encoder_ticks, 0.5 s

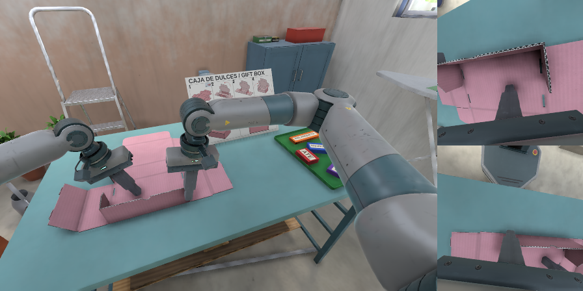R joints 90 34 -86 121 -88 83 -91, 497 -71 857, 1 17 -99, 3 98 17, 0. L joints 82 35 -83 100 92 -77 62, 607 83 815, -1 -32 -95, 4 95 -32, 0. Torso joints 573. Base. Head -21 37. Camera 132 -30 1314, 75 -28 -60, -35 -94 0
3071,2432,1069,3420,1048,2998,1011,0,2982,2442,1103,3189,3099,1172,2757,0,573,0,0,2048,1813,2471

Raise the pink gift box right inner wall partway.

3065,2509,1056,3294,1056,3021,806,40,2972,2438,1094,3182,3087,1178,2754,0,573,0,0,2048,1813,2471
